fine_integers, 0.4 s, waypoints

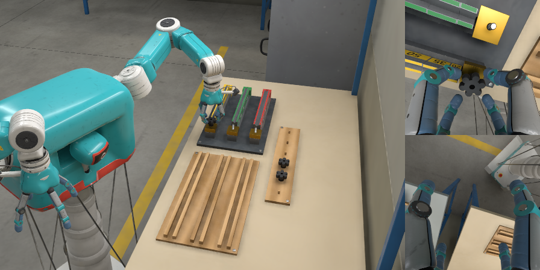R 375 -294 1144, 0 0 -100, 0 100 0, 126, tips 0 -73 123, 72 0 123, 0 72 123, -72 0 123. L 224 486 952, 0 1 -100, 100 -3 0, 47, tips 0 30 123, 30 0 123, 0 -31 123, -30 0 123. Base. Camera 1140 -657 1871, -53 63 -56, 77 64 0
37471,-29433,114438,-1,31411,-78,12610,0,-7256,12322,7238,0,12328,0,7238,12328,-7238,0,12328,22416,48558,95155,-22493,-21822,-43,4721,0,2998,12303,3019,0,12307,0,-3063,12289,-3004,0,12270,0,0,0

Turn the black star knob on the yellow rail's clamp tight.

37461,-29409,114464,-2,31414,-80,12610,0,-7253,12323,7235,0,12329,0,7235,12329,-7235,0,12329,22423,48597,95240,-11468,-29168,-71,4732,0,2995,12307,3015,0,12300,0,-3124,12287,-2996,0,12263,1,7,-4
